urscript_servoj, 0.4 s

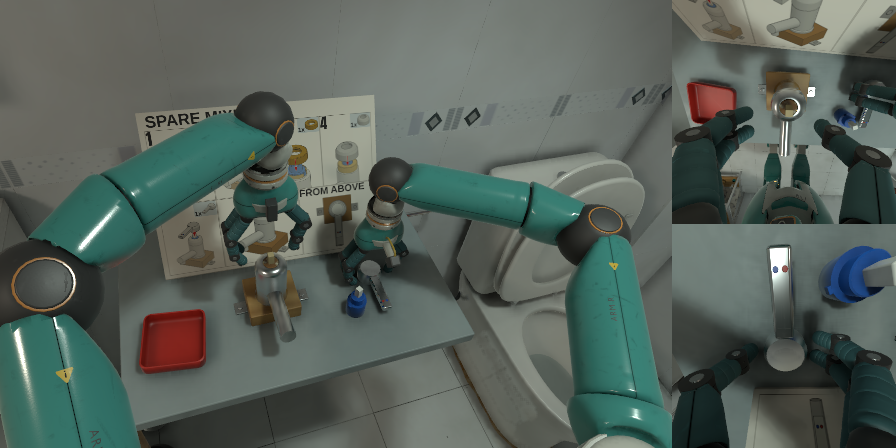R joints 122 62 -84 91 101 -85 -35, 568 -166 858, 0 0 -100, 1 100 0, 58, tips 0 -37 145, 12 39 146, -12 36 146. L joints 149 44 -100 74 -56 89 -35, 554 37 1004, 0 0 -100, -1 -100 0, 67, tips 0 43 146, 12 -42 147, -12 -42 147. Torso joints 349. Camera 77 139 1583, 63 -28 -73, -32 -94 9
servoj([2.1235, 1.0809, -1.4742, 1.5800, 1.7580, -1.4920, -0.6032]) # right
rq_move(138) # right
set_thumb([0.000, -0.037, 0.145]) # right
set_index([0.012, 0.039, 0.146]) # right
set_middle([-0.012, 0.036, 0.146]) # right
servoj([2.6074, 0.7696, -1.7469, 1.2839, -0.9810, 1.5602, -0.6060]) # left
rq_move(119) # left
set_thumb([0.000, 0.043, 0.146]) # left
set_index([0.012, -0.042, 0.147]) # left
set_middle([-0.012, -0.042, 0.147]) # left
set_torso([0.349])

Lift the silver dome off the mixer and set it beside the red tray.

servoj([2.2219, 1.1118, -1.4660, 1.5795, 1.8293, -1.5730, -0.4995]) # right
rq_move(136) # right
set_thumb([0.000, -0.038, 0.145]) # right
set_index([0.012, 0.038, 0.146]) # right
set_middle([-0.012, 0.037, 0.146]) # right
servoj([2.5510, 0.7473, -1.7600, 1.3084, -1.0154, 1.4892, -0.5860]) # left
rq_move(137) # left
set_thumb([0.000, 0.039, 0.146]) # left
set_index([0.012, -0.039, 0.146]) # left
set_middle([-0.012, -0.039, 0.146]) # left
